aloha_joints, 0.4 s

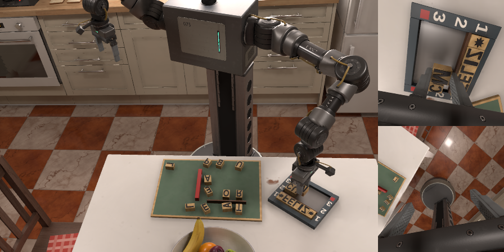R joints 156 42 -125 129 -72 44 -170, 371 -300 1192, 0 0 -100, -34 -94 0, 110. L joints 93 70 -122 97 -62 -2 12, 417 537 812, -1 0 -100, 97 -25 -1, 35. Torso joints 734. Camera 1389 721 1999, -62 -42 -66, -48 87 -10
[1.627, 1.217, -2.127, 1.693, -1.073, -0.037, 0.205, 0.32, 2.729, 0.733, -2.181, 2.257, -1.257, 0.776, -2.976, 1.00, 0.734]

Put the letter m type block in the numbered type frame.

[1.622, 1.218, -2.128, 1.683, -1.070, -0.038, 0.196, 0.26, 2.729, 0.733, -2.181, 2.257, -1.257, 0.776, -2.976, 1.00, 0.734]
